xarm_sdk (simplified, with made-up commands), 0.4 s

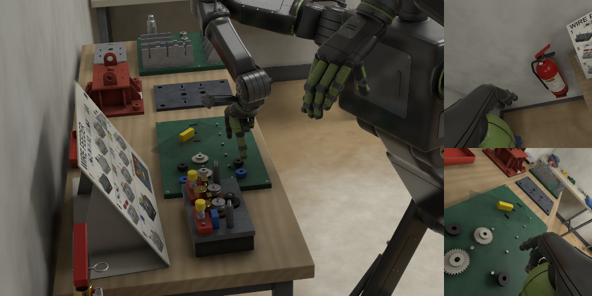R 284 -296 938, -1 0 -100, -27 -96 0, 68, tips 15 -9 124, 17 104 124, 6 43 78, -10 41 65, -22 39 59. L 403 211 1278, 0 0 -100, -100 0 0, 96, tips 15 12 123, 21 -106 124, 4 -106 125, -13 -107 122, -28 -104 102. Base. Camera 1109 1028 1766, -45 -76 -47, -85 53 -4
right.set_servo_cartesian([283.6, -296.0, 937.9, -179.9, 0.6, -15.6])
right.set_gripper_position(602)
right.move_thumb(14.8, -9.2, 123.6)
right.move_index(16.8, 104.1, 124.3)
right.move_middle(5.8, 43.4, 78.3)
right.move_ring(-9.7, 40.9, 65.3)
right.move_little(-21.5, 38.6, 59.1)
left.set_servo_cartesian([402.9, 210.5, 1278.5, 179.9, 0.0, -89.9])
left.set_gripper_position(850)
left.move_thumb(15.0, 12.0, 123.1)
left.move_index(21.1, -105.6, 124.2)
left.move_middle(4.0, -106.2, 125.3)
left.move_ring(-12.5, -106.9, 121.5)
left.move_little(-28.1, -104.4, 102.2)
base.move(0.0, 0.0, 0.0)

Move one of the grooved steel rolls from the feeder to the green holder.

right.set_servo_cartesian([283.7, -295.4, 942.4, -179.9, 0.6, -15.6])
right.set_gripper_position(633)
right.move_thumb(14.8, -10.1, 123.3)
right.move_index(14.9, 105.0, 124.1)
right.move_middle(5.8, 43.3, 74.8)
right.move_ring(-9.7, 39.8, 66.1)
right.move_little(-21.3, 38.6, 59.2)
left.set_servo_cartesian([403.0, 210.7, 1278.4, 179.9, -0.1, -89.9])
